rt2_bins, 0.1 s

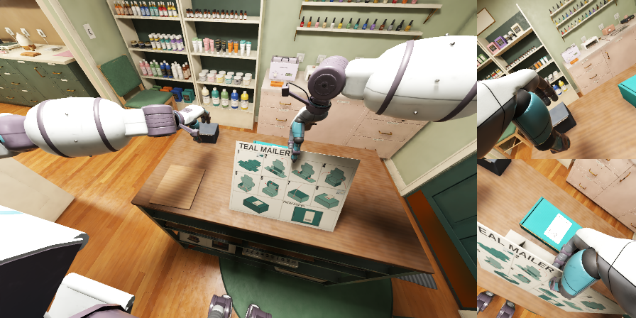R 531 -74 249, -57 -1 -82, 82 2 -57, 15, tips 21 41 153, 29 76 154, 6 77 154. L 614 310 221, 35 -1 -94, -94 1 -35, 80, tips 21 -8 153, 30 -108 154, 6 -108 154. Base. Head 14 49. Camera 113 19 659, 64 16 -75, 25 -97 0

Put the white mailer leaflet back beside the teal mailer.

0 128 128 128 128 128 128 216 128 128 128 128 128 128 128 128 128 128 128 128 128 128 128 83 128 128 128 128 128 128 128 128 128 128 128 128 128 128
